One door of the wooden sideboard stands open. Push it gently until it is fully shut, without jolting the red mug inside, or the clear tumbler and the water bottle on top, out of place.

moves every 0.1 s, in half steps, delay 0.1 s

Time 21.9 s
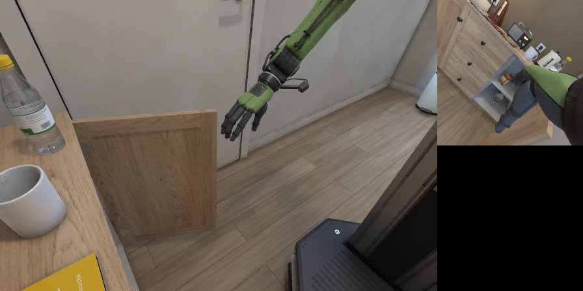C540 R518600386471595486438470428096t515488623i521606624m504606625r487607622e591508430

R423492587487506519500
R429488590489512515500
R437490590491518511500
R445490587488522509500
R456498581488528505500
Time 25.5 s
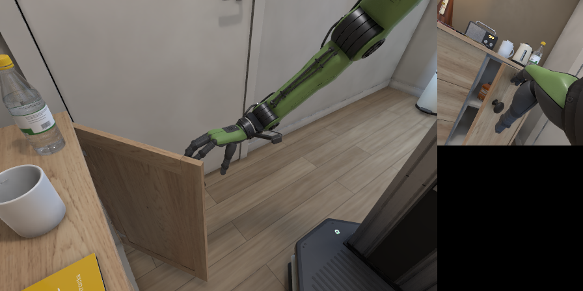C540 R494616362452579463424441473096t515488623i521606624m504606625r487607622e580538390

R455496404494508494500
R451494407494510492500
R451494413493510488500
R453494419493510488500
R454492430493510488500
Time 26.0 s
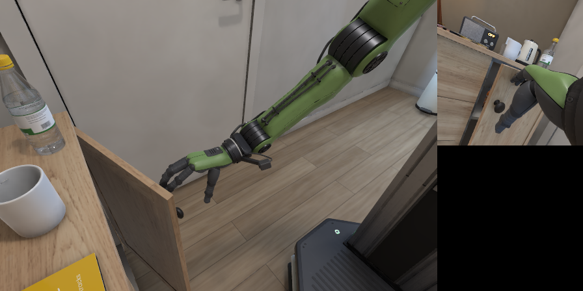C540 R482615338454580462419445481096t515488623i521606624m504606625r487607622e573540374

R457494440495508488500
R461494450495508488500
R466494458497508490500
R470494466497506490500
R472494470498506492500
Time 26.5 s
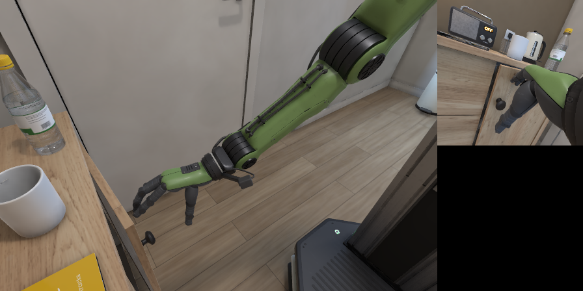C540 R472614323459583461413452490096t515488623i521606624m504606625r487607622e563537361

R474494473500506492500
R477494475500504492500
R483494479500504494500
R485494483500502494500
R487496485502502496500
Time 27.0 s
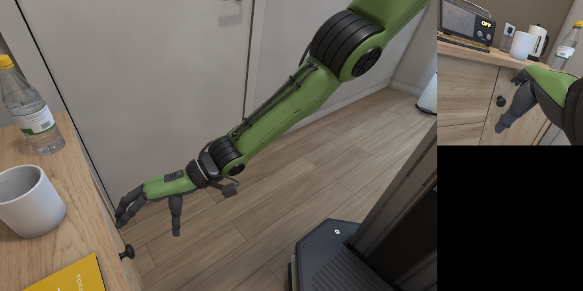C540 R466612316463585462409458494096t515488623i521606624m504606625r487607622e555532353

R489494485502502496500
R491494486
R493496490
R496496494
R498498496500500500500
